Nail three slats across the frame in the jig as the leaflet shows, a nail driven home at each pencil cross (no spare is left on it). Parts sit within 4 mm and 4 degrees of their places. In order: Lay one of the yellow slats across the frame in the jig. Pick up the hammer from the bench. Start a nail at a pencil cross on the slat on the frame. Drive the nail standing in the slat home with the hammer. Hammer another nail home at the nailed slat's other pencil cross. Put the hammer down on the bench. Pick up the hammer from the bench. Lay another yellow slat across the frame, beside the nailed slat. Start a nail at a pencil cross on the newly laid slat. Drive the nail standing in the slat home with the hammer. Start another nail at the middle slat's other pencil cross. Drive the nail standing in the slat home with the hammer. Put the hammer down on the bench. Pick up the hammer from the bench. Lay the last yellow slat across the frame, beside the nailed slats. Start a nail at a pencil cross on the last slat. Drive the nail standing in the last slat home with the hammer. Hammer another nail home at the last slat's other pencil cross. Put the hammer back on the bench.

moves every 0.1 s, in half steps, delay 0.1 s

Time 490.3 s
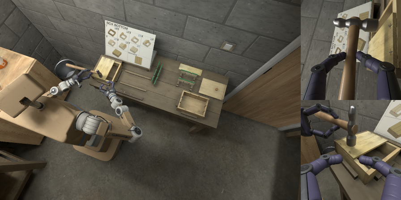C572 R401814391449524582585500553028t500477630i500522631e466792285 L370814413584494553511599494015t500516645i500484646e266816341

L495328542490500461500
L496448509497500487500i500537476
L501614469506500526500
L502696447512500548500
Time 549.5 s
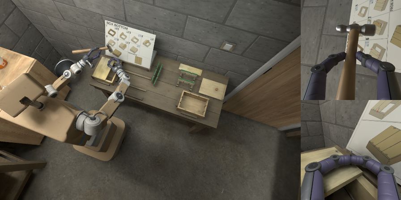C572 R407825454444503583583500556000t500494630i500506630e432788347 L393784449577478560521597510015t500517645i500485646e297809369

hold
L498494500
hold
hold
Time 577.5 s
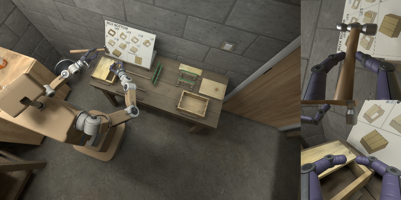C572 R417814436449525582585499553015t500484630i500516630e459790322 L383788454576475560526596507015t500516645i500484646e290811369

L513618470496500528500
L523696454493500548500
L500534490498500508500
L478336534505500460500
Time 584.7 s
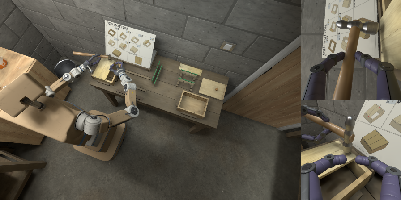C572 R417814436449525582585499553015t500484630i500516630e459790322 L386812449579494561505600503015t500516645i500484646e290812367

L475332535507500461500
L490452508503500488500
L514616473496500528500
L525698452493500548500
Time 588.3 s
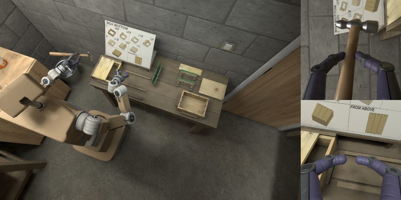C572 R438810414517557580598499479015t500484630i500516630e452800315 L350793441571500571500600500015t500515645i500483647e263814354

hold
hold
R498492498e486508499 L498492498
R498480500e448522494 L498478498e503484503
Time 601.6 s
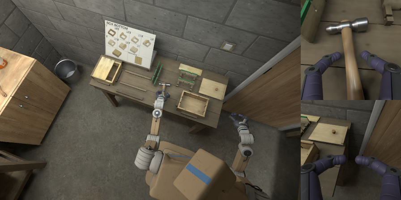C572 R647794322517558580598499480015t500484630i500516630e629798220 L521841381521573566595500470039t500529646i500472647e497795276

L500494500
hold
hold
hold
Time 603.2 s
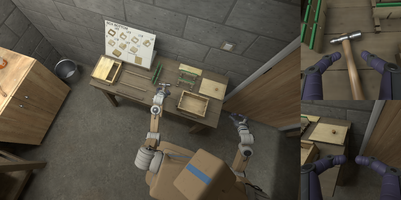C572 R647794322517557580598499480015t500484630i500516630e629798220 L521825381523574563594500466039t500529646i500472647e499794278

hold
hold
L500524498500486500500
L500550498500472500500
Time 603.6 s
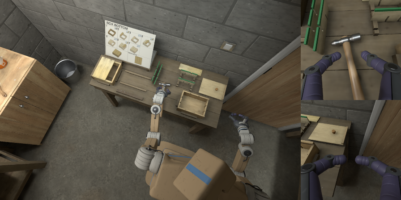C572 R647794322517558580598499480015t500484630i500516630e629798220 L521823381523574563594500466039t500529646i500472647e500793278

L499558496500474500500e478504497
L499552496500482500500
L497544495502490500500
L499538496
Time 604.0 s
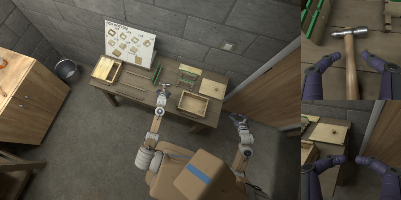C572 R647794322517558580598499480015t500484630i500516630e629798220 L521835381512575566598500483039t500529646i500472647e496794277

L501522496
hold
hold
hold
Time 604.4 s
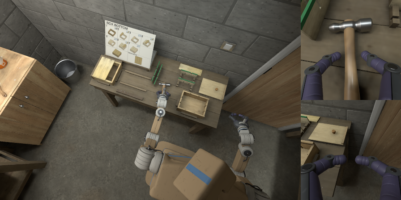C572 R647794322517558580598499480015t500484630i500516630e629798220 L521841381511574566599500484039t500529646i500472647e496795276

hold
L500498500
hold
L500500498
hold
L498500498
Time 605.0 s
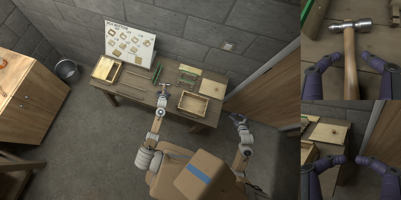C572 R647794322517558580598499480015t500484630i500516630e629798220 L521841381511574566599500484039t500529646i500472647e496794276

L498500498
hold
L500498498
L500500498
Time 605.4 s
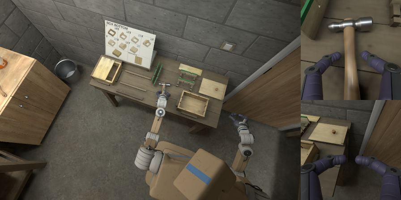C572 R647794322517558580598499480015t500484630i500516630e629798220 L521842381511574566599500484039t500529646i500472647e496794276

hold
L500498498
L500500498
hold
L500496498
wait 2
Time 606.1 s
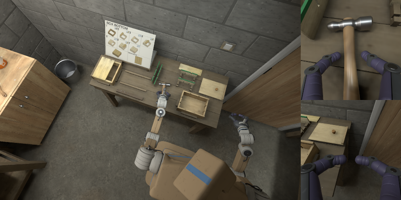C572 R647794322517558580598499480015t500484630i500516630e629798220 L521842381511574566599500484040t500529646i500472647e496794276

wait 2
L498498498
Lt500498500i500502500
L497494497t500495500i500505500
L497490497498498502500
Lt500495500i500505500
Lt500495500i500505500
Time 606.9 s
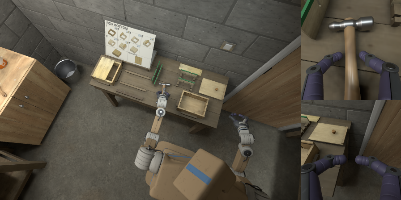C572 R647794322517558580598499480015t500484630i500516630e629798220 L521841381510575566599500485031t500524646i500476647e496794277

L498496498t500495500i500505500
Lt500495500i500505500
Lt500495500i500505500
Lt500499500i500505500
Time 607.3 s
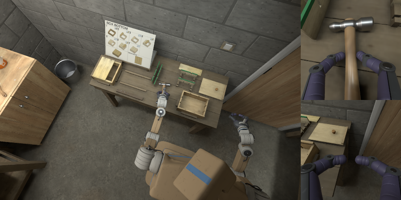C572 R647794322517558580598499480015t500484630i500516630e629798220 L521841381510575566599500485020t500518646i500482647e496794277

Lt500497499i500504499
Lt500487494i500520491
Lt500476489i500533482
Lt500472485i500539476
Li500538477
Lt500473486
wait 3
L498494498
hold
hold
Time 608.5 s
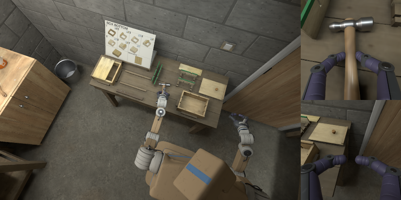C572 R647794322517558580598499480015t500484630i500516630e629798220 L520841381510575566599500485015t500516645i500484646e496794277

L504478499503500515500
L509464498505500530500
L509466496506500534500
L507474495506500536500
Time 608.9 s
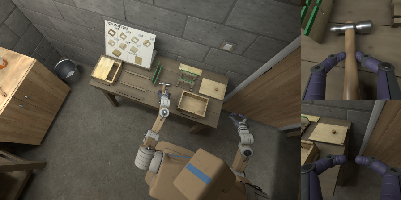C572 R647794322517558580598499480015t500484630i500516630e629798220 L521837381499574567598515485015t500516645i500484646e495793279

L505478495506500536500
L505478497506502534500
L503482497506506534500
L503486497509508533500
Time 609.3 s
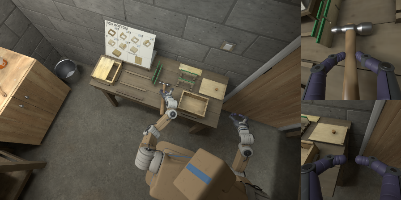C572 R647794322517558580598499480015t500484630i500516630e629798220 L522833381481568571590540485015t500516645i500484646e496790286

L501488496509510533500
L503488497509512533500
L501488496509512533500e509490512
L501488496509514533500e508490510
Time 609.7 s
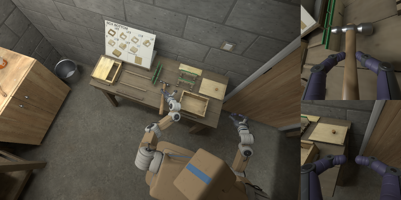C572 R647794322517558580598499480015t500484630i500516630e629798220 L522832381471558576576563481015t500516645i500484646e499787289

L499490496509514531500e505494505
L497492495510516529500
L495494497512518527500
L493496496512520527500
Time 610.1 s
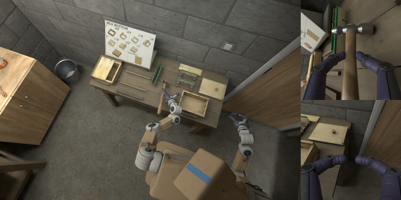C572 R647794322517558580598499480015t500484630i500516630e629798220 L522830381469545583557579478015t500516645i500484646e499786290

L493498496512520527500
L493498496515520526500
L490498498515522524500
L488498497515522522500
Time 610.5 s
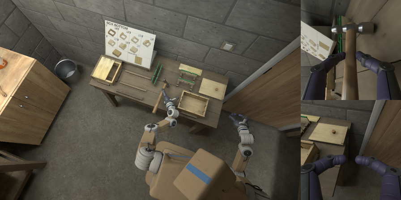C572 R647794322517558580598499480015t500484630i500516630e629798220 L520830381474531592536591479015t500516645i500484646e496788289

L489498495515524522500
L491492496517524522500
L492478498518522521500
L496462499518522519500
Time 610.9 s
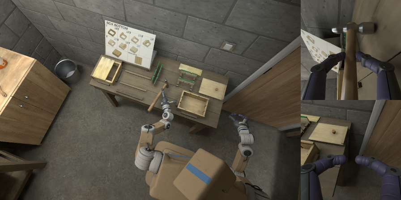C572 R647794322517558580598499480015t500484630i500516630e629798220 L518830381487517598516598486015t500516645i500484646e489789287

L498442500517524516500
L502426498514526511500e423468530
L507408495509530504500
L517398489504532501500
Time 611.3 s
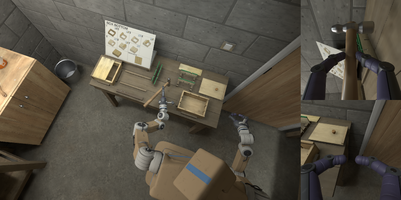C572 R647794322517558580598499480015t500484630i500516630e629798220 L519817381505506600504600493015t500516645i500484646e477786291

L534402475504534499500
L553412459504536499500
L564428445504534499500
L571436440506534499500e481472512
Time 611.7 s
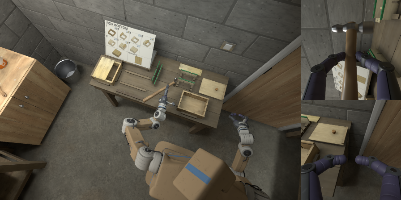C572 R647794322517557580598499480015t500484630i500516630e629798220 L528799375529505595502600494015t500516645i500484646e460775296

L573442441506534499500e489476514
L571444440506532499500e491478512
L572444438504532499500e495480513
L573442441504532499500i500539476e498478516
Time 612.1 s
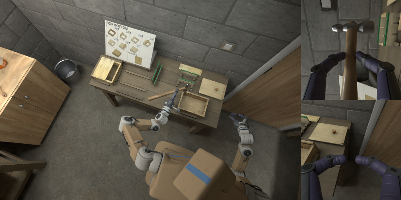C572 R647794322517558580598499480015t500484630i500516630e629798220 L544788362551503586500600497015t500516645i500484646e456770298

L573444441506532499500e502478519
L571446442506532499500
L546464461502520498500
L516484485500508498500
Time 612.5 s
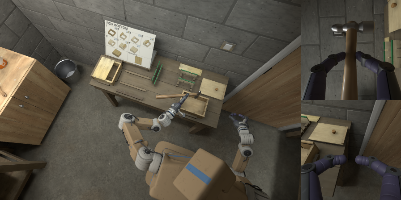C572 R647794322517558580598499480015t500484630i500516630e629798220 L559777349569501572499600500015t500516645i500484646e457765301

hold
hold
hold
L503494497e497518485
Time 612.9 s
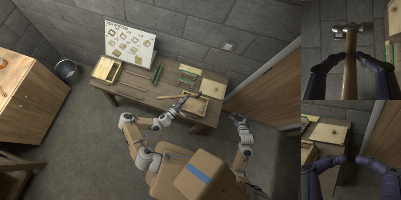C572 R647794322517558580598499480015t500484630i500516630e629798220 L559777349570501571500600500015t500516645i500484646e456765302

Le493536470
Le492542461
Le495542460
Le499542459
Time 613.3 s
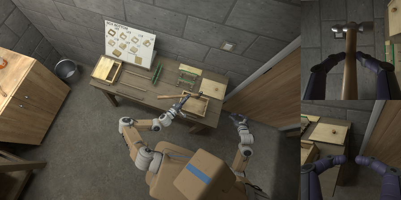C572 R647794322517558580598499480015t500484630i500516630e629798220 L559777349570501571500600500015t500516645i500484646e455771296

Le504542456
Le508542455
Le513544452
Le519544451
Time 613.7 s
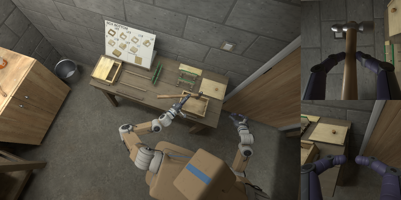C572 R647794322517558580598499480015t500484630i500516630e629798220 L559777349570501571499600499015t500516645i500484646e455780286

Le524544450
L498494500e530542447
Le536540449
hold
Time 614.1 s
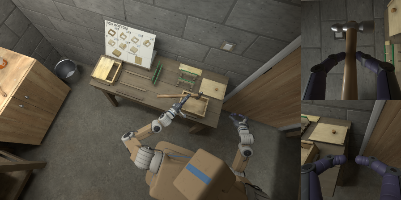C572 R647794322517558580598499480015t500484630i500516630e629798220 L559777349570501571500600500015t500516645i500484646e462791272

Le513510489
hold
hold
hold
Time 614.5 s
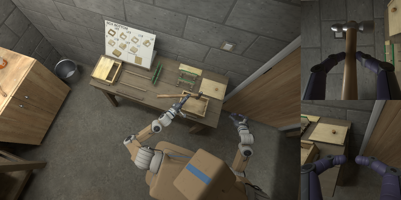C572 R647794322517558580598499480015t500484630i500516630e629798220 L559777349570501571500600500015t500516645i500484646e463793271

hold
B500503500
B501508500
B501514500
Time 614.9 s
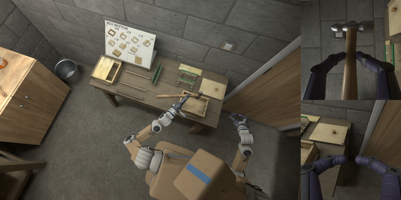C572 R647794322517557580598499480015t500484630i500516630e629798220 L559777349570501571499600500015t500516645i500484646e463793271

B501519500
B502524500
B502529500
B502534500
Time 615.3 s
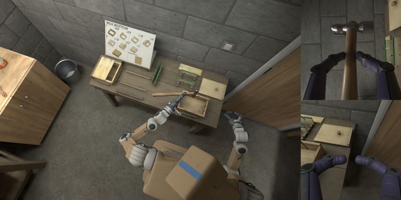C572 R638794326517557580598499480015t500484630i500516630e621798223 L550777353570501571500600500015t500516645i500484646e456793274

B503539499
B504542499
B504546500
L498496498 B504551500
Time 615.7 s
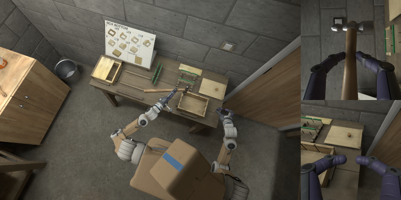C572 R620794334517558580598499479015t500484630i500516630e602798232 L533777362570501571500600500015t500516645i500484646e436793283

B504556500
B504557500
B504560500
B505564499
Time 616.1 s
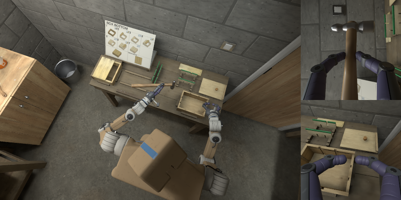C572 R600794343517558580598499479015t500484630i500516630e585798239 L512777370570501571500600500015t500516645i500484646e419793291

B505567499
B505569500
B505571500
B505573499
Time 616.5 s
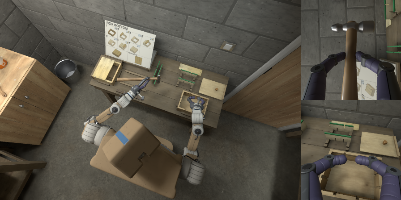C572 R574794355517558580598499479015t500484630i500516630e559798251 L486777382571501571500600500015t500516645i500484646e393793302

B505573499
B506575500
B506575500
B506575500
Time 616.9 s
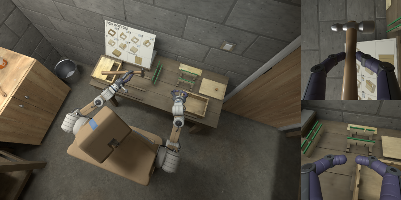C572 R544794368517557580598499479015t500484630i500516630e529798264 L457777396571501571500600500015t500516645i500484646e364793316

B505574499
B505573499
B505572500
B505572500
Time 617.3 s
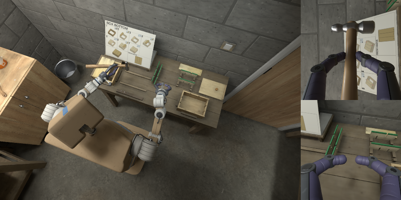C572 R515794381518557580598499479015t500484630i500516630e500798277 L428777409571500571500600500015t500516645i500484646e335793329

B505570500
B505567499
B505562499
B505561500
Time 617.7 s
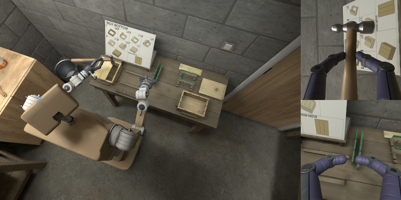C572 R488794394518558580598499479015t500484630i500516630e472798290 L400777421571500571500600500015t500516645i500484646e307793342

B504558500
B504555500
B504551500
B504546499
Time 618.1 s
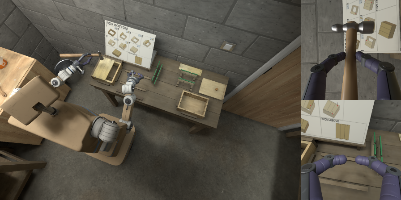C572 R465794404518557580598499479015t500484630i500516630e449798300 L377777432571500571500600500015t500516645i500484646e284793353

B503542499
B503537500
B502532500
B502528500
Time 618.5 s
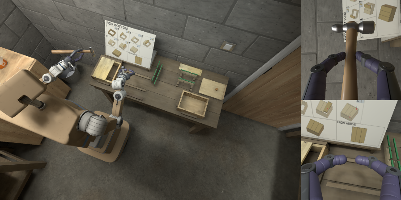C572 R449794411518558580598499479015t500484630i500516630e432798308 L362777439571500570500600500015t500516645i500484646e267793361

B502524500
B501518500
B501513500
B501508500
